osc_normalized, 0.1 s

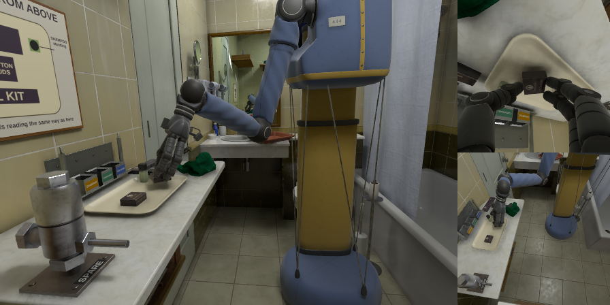R 663 -693 50, 33 -36 -87, 82 56 8, 39, tips 0 -31 176, 15 32 178, -15 30 178. Base. Camera 1367 -399 254, -97 -12 -21, -11 99 -4

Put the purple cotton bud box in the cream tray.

[-0.022, 0.054, 0.051, -0.013, 0.071, 0.105, 0.70, 0.000, 0.000, 0.000, 0.000, 0.000, -0.006, 0.000, 0.000, 0.000, 0.000, 0.000, 0.000]
